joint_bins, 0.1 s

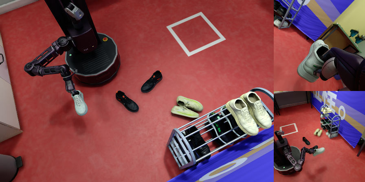R joints 81 78 -77 142 42 -81 75, 441 -253 424, 24 -7 -97, 95 -16 25, 1, tips 11 24 104, 21 37 104, 5 38 103, -9 36 47, -18 35 43. Torso joints 49. Base. Camera 1251 -39 1743, -40 14 -90, 46 88 -7

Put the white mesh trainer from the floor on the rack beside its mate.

128 128 128 128 128 127 128 0 128 128 128 128 128 128 128 128 128 128 128 128 128 128 128 128 110 147 127
